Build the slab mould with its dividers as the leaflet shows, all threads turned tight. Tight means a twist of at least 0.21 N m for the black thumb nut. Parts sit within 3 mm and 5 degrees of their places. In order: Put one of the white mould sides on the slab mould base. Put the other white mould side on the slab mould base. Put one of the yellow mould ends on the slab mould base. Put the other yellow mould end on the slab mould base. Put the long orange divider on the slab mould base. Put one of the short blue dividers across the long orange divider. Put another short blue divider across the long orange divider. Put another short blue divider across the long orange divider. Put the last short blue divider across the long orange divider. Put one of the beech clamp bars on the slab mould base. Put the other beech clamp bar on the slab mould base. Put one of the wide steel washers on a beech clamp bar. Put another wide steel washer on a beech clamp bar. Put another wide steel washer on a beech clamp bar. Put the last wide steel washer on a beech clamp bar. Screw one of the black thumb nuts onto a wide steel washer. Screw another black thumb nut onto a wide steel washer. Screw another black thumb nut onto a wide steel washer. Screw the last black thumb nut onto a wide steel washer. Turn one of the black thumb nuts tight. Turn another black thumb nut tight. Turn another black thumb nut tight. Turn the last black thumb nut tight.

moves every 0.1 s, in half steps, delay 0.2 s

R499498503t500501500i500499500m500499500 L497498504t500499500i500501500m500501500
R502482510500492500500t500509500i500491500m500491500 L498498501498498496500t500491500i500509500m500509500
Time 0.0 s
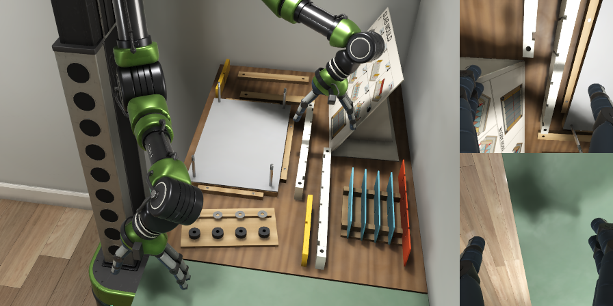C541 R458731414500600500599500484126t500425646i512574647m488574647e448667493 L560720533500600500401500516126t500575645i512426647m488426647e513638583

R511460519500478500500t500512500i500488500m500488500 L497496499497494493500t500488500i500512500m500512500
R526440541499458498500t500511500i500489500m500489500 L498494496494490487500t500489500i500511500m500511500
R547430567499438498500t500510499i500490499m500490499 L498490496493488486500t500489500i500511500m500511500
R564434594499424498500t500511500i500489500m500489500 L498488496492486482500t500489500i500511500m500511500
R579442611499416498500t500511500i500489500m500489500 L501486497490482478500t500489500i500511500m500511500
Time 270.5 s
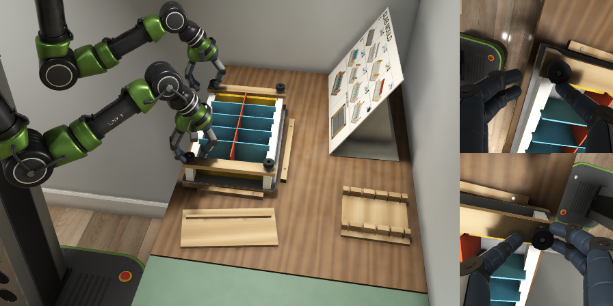C541 R473727504493600499402493482032t500475646i512524647m488524647e386696463 L476727586505600500600495504041t500532646i512474646m488474646e378697561

L497498559t500491498
L518498567t500488498
Rm500492498 L525498568t500487498
Rm500491498 L527500571t500489498
R500498513m500490498 L500504513498500501500m500499500 B500500500
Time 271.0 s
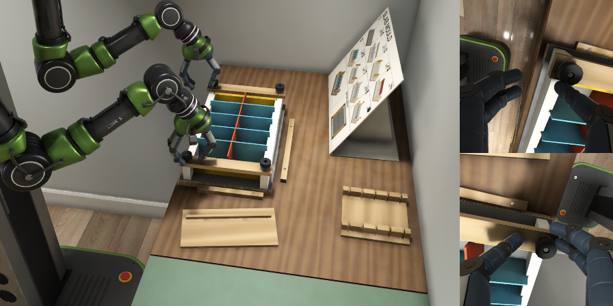C541 R473727502493600500402493483035t500475646i512524647m488529647e386696463 L475727588504600497600496498035t500527646i512474646m488474646e379697560

Rm500490498 Lt500499500
Rm500490498 Lt500509502
Rm500489498 Lt500511503
R503500496 L501502497t500513503
Rm500487497 Lt500515504
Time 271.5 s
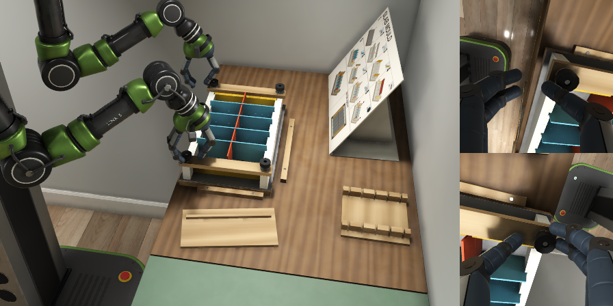C541 R472727504493600498402493482035t500475646i512524647m488529647e386696463 L474727591504600496600496497024t500515642i512474646m488474646e379697560

Rm500487497 L504494500t500517504
Rm500486497 L505486502t500518504
L505476502t500518503
Rm500487497 L510470502t500517502
L529470504503496505500t500516502
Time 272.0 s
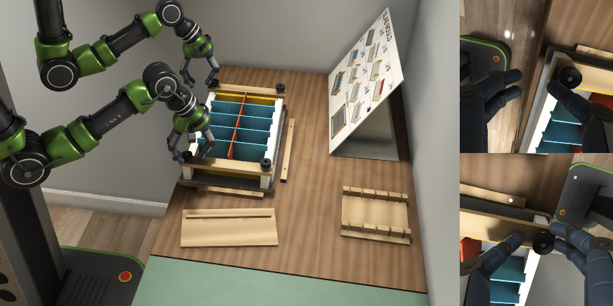C541 R472727504493600499402493482033t500475646i512524647m488525647e386696463 L473726590503600496600497498033t500524645i512474646m488474646e379697560

Rm500489497 L545480505505492511500
Rm500489496 L555492505506488517500t500501500
L557496504507486519500t500492499
L541496503t500490498
Rm500491497 L522496500
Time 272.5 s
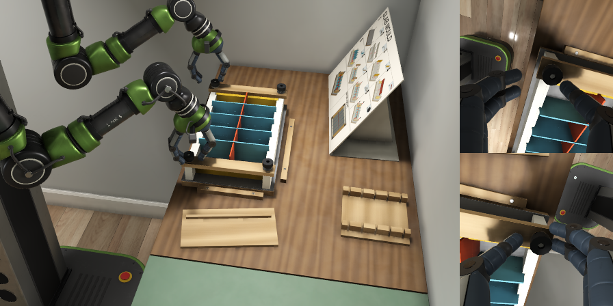C541 R473727503493600499402493483032t500475646i512524647m488523646e386696463 L480722590498600499600503502046t500537647i512474646m488474646e387698563

Lt500496499
Rt500500499 Lt500498500
hold
Rm500493498
L498504501501500497500
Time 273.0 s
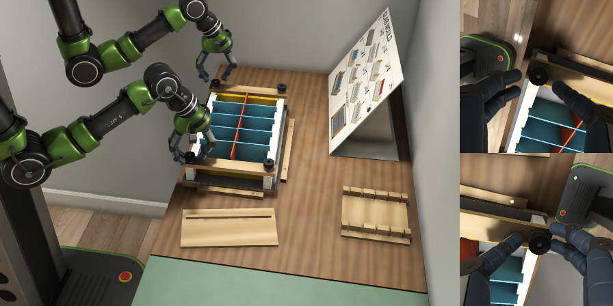C541 R473727503493600499402493482031t500475645i512524647m488522646e386696463 L484722591493600500600507506037t500528645i512474646m488474646e394697566

Rm500495499 L499514503502502490500
L498522505501502484500
L496528506500502480500
Rm500496499 L495524504500502482500
L495516503
Rm500497500 L489506492
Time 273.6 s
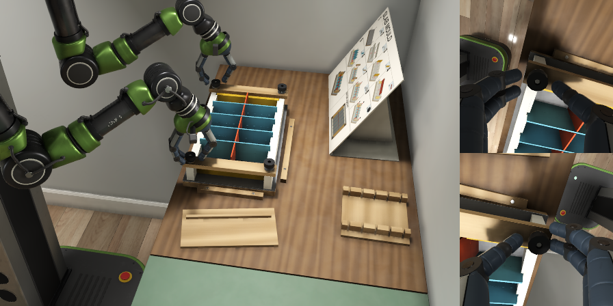C541 R473727503493600499402493482031t500475645i512524647m488522646e386696463 L485725591500600501600500505037t500528645i512474646m488474646e390698564

Rm500498500 L483500477
L471500467499500498500
Rm500499500 L458498467
Rm500499499 L451498481
L445498500
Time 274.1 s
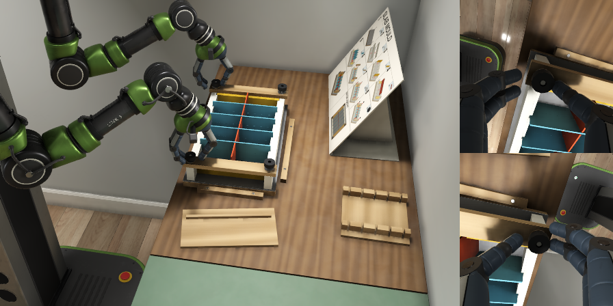C541 R473727503493600499402493483031t500475645i512524647m488522646e386696463 L483727589505600501600495504038t500529646i512474646m488474646e384698562

Rm500499499 L451500523t500495499
L463500544t500490499
Rm500498500 L483500557t500485498
L504500564t500480497
Rm500493499 L518500565t500476496
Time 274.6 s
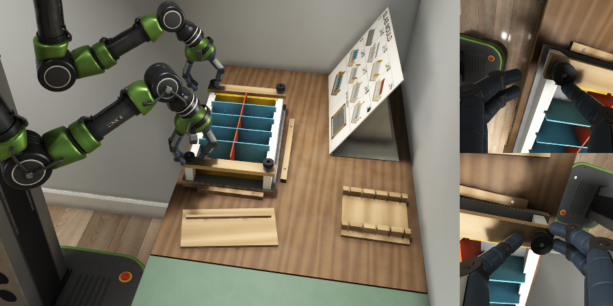C541 R473727502493600500402493483034t500475645i512524647m488528647e386696463 L475727588506600499600494502051t500542647i512474646m488474646e377697559

Rm500492499 L520502566t500474495
Rm500491498 L522502541t500471494
Rm500490498 L536500505t500479495
Rm500489497 L546498476502498508500t500498500
Rm500489498 L544498457500498520500t500509503
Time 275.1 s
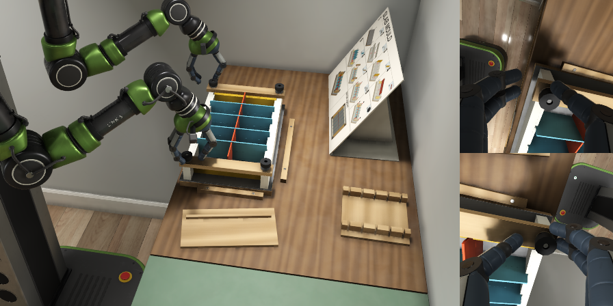C541 R473727504493600499402493482035t500475645i512524647m488529648e386696463 L478727598505600500600495504030t500521644i512474646m488474646e383697561

Rm500490498 L529500458500500524500t500513504
Rm500490498 L514498473500500520500
Rm500490497
Lt500502500
Rm500490497
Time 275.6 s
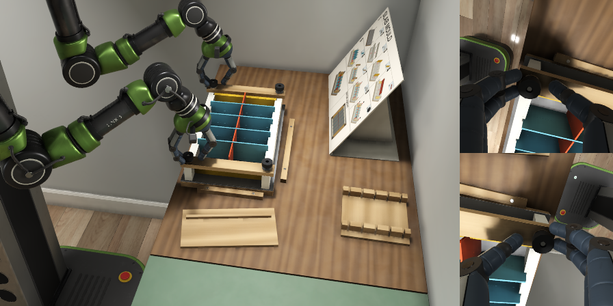C541 R473727503493600499402493483033t500475645i512524647m488526647e386696463 L485727592494600501600506504035t500526645i512474646m488473647e394697565

Lt500501500m500502500
Rt500496501i500504500m500495498 L496500497t500496500i500504500m500504500
L492500497t500490500i500510500m500511500
Rm500496498 L487500495t500493498i500505499m500505499
Rm500497499 Lt500487495i500509497m500510497
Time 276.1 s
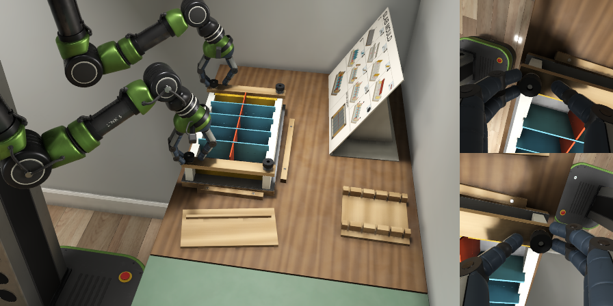C541 R473727503493600499402493483033t500474645i512525647m488524646e386696463 L485727592493600501600507504036t500527645i512474646m488474647e394697565

Rt500499500 L492498497t500481490i500514494m500515493
Rm500498499 Lt500476489i500520493m500520493
Rm500499499 Li500518494
hold
L495496498499506498500m500516494
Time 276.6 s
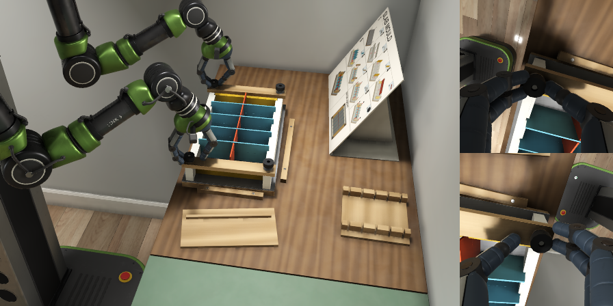C541 R473727503493600499402493483038t500471646i512528647m488526646e386696463 L484727592493600500600507504016t500517643i512484645m488483645e392697565

Rm500499500 L496496497500536500500
L496496497500570500500
L496496495500596500500
Rm500499500 L496496495500610500500
Rm500499500 L496498495500614500500
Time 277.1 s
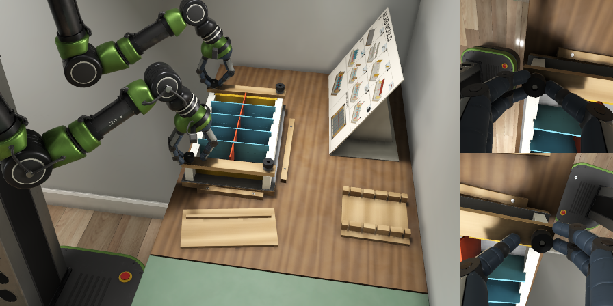C541 R473727503493600499402493483039t500471646i512528647m488527646e386696463 L484727591493600502598508483016t500517643i512484645m488484645e393697565

L496496497498616501500
Rm500499500 L496496495497616499500
Rm500499500 L496496497497608499500
Rm500499500 L496496497497578499500
Rm500499500 L498496496498544501500
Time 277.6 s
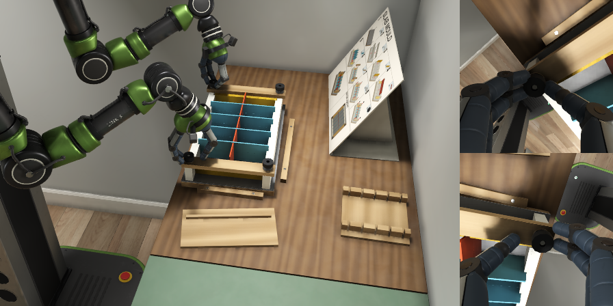C541 R473727503493600499402493483039t500471646i512528647m488527646e386696463 L483727591496600507558508419016t500517643i512484645m488484645e399697568

Rm500500499 L498496496500518500500
Rm500500499
Rm500501500
Rm500500501
hold
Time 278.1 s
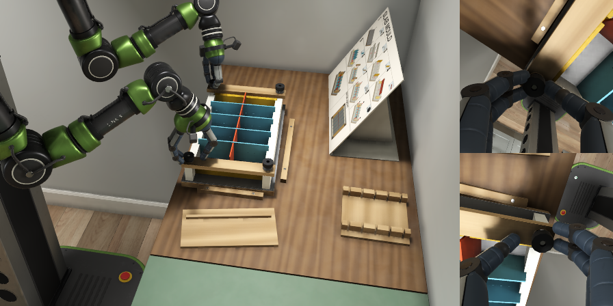C541 R473727503493600499402493483040t500471646i512528647m488528646e386696463 L483727591498600507534508406016t500516643i512484645m488483645e403696570

hold
R496498497
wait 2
Lt500489496i500509497m500508497
Lt500501500i500501500m500501500
Lt500501500i500499500m500499500
L496496497t500503500i500498500m500498500
Lt500503500i500497500m500497500
hold
Lt500501500
Lt500499500
L498496501500474500500
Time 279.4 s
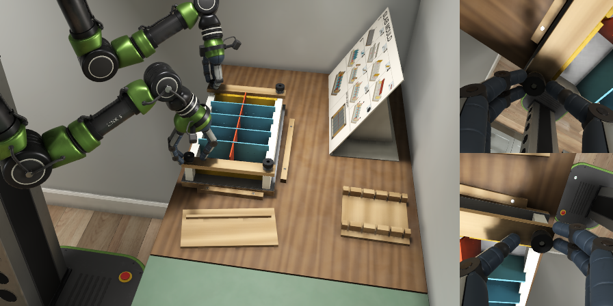C541 R473727503493600499402493483040t500471646i512528647m488528647e386696463 L483727591498600507534507406024t500521644i512479646m488479646e403696570

L499494503500430500500
L499492503500388500500
L501494502500362500500t500502501i500498500m500499500
L500496500501352497500
L500498500501348497500t500502500
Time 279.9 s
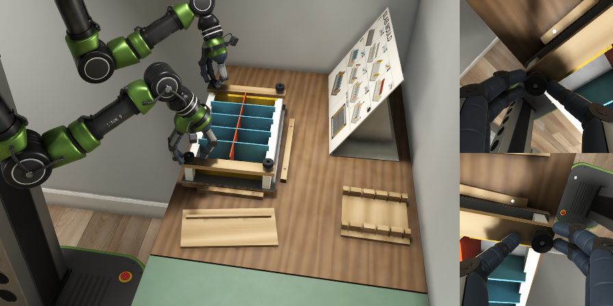C541 R473727503493600499402493483040t500471646i512528647m488528647e386696463 L483726591494600505574508433025t500521644i512479646m488479646e399697568

L502498499500374496500t500501500m500499500
L504496498500418496500t500502500i500499500m500498500
Lt500502501i500499500
Lt500502501i500498500
Lt500502501m500499501
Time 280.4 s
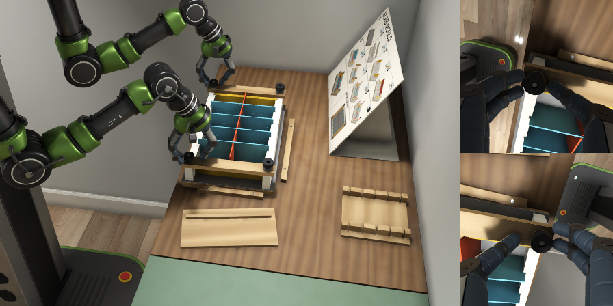C541 R473727503493600499402493483040t500471646i512528647m488528647e386696463 L484726591493600500600507501029t500523644i512477646m488477646e393697565

hold
Lt500497500i500503500m500503500
L496502497t500496500m500505500
L495504498t500495500i500504500m500505500
Lt500496500i500504500m500505500
L497502499t500496500i500504500m500505500
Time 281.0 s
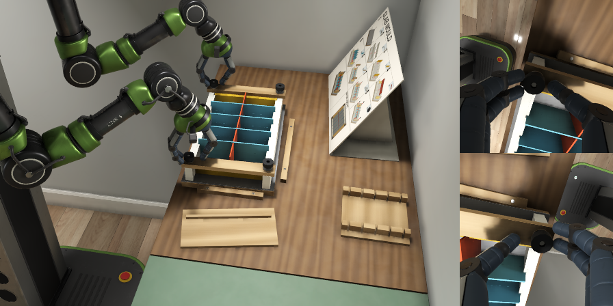C541 R473727503493600499402493483040t500471646i512528647m488528647e386696463 L484726591493600500600507504025t500521645i512478646m488479647e392697565

Lt500501500i500504500
L497500499500506500500t500501500i500504500m500501500
L497500499500536500500t500491497i500506498m500507497
L497500499500570500500t500481492i500513495m500514494
R499500498 L499498498500596500500t500479491i500514494m500515494
L496498497500608500500i500515495
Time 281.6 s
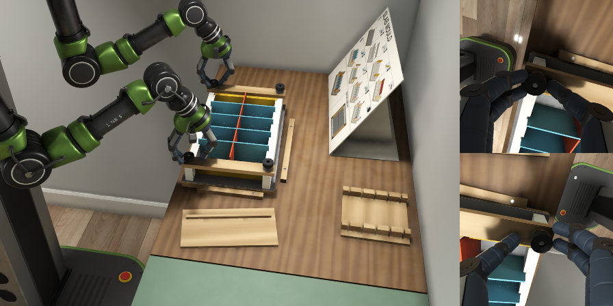C541 R473727503493600499402493483040t500471646i512528647m488528647e386696463 L484727591493600500600507495019t500519645i512482646m488484646e393697565

L496498497500614500500t500480491i500517493m500515494
L497498499500614500500
L497498499500616500500
L499496498499610498500
L499496498497580499500
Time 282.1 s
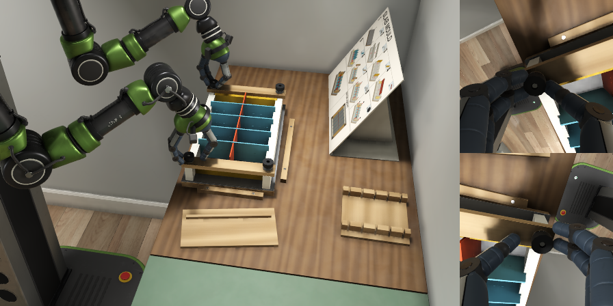C541 R473727503493600499402493483040t500471646i512528647m488528647e386696463 L483727591494600506571508430017t500517644i512482646m488485645e399697568

L501496497497546499500
hold
hold
hold
hold
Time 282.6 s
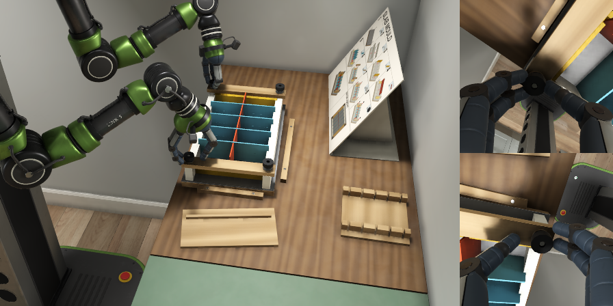C541 R473727503493600499402493483040t500471646i512528647m488528647e386696463 L483727591498600507536507407016t500516644i512481646m488486645e403696570

Lt500491497i500510497m500507498
Lt500501500i500501500m500501500
Lt500502500i500499500m500499500
Lt500503500i500498500m500497500
Lt500503500i500497500m500496500
Lt500503500
L500498500t500502500m500498500
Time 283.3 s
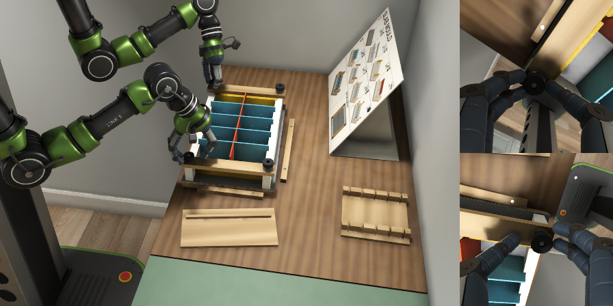C541 R473727503493600499402493483040t500471646i512528647m488528647e386696463 L483727591498600506535507406021t500519644i512478647m488483646e403696570

Lm500499499
hold
hold
L498498501500476500500
L496494502503430501500
L496494502501388502500
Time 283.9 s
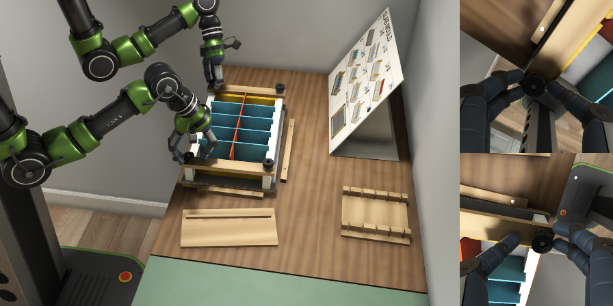C541 R473727503493600499402493483040t500471646i512528647m488528647e386696463 L484727591498600506535507406026t500522644i512477647m488479645e403696570

L496494502502362499500m500498500
L497496499501352497500t500502501m500498501
L499498498501348497500m500498501
L502496499500374496500
L504496498500418496500
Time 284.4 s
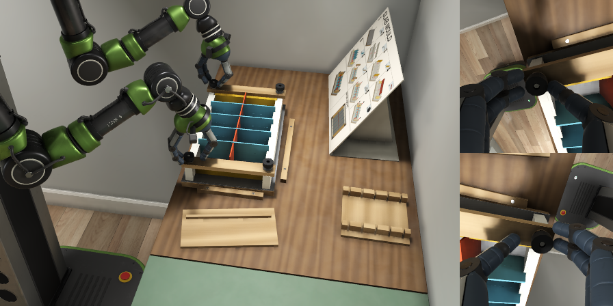C541 R473727503493600499402493483040t500471646i512528647m488528647e386696463 L483727591492600503595509469029t500523645i512477647m488478646e395697566

Lt500501500i500499500m500499500
Lt500502500
R497498499 Lm500498500
hold
hold
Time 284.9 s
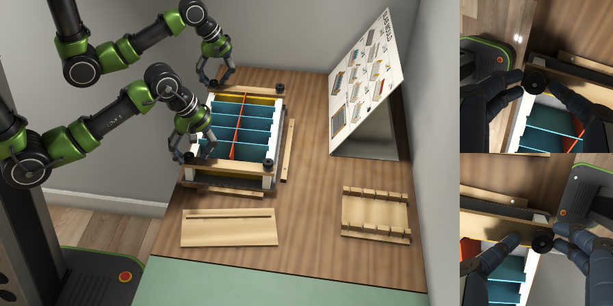C541 R473727503493600499402493483040t500471646i512528647m488528647e386696463 L484726591493600500600507504032t500525645i512476647m488476646e392697565

L497502499t500497501i500505500m500503501
L497504499t500496501m500504501
Lt500496500i500505500m500504500
Lt500494500i500505500m500506500
Lt500499500i500501500m500501500
L497498499500506500500t500492497i500506498m500506498
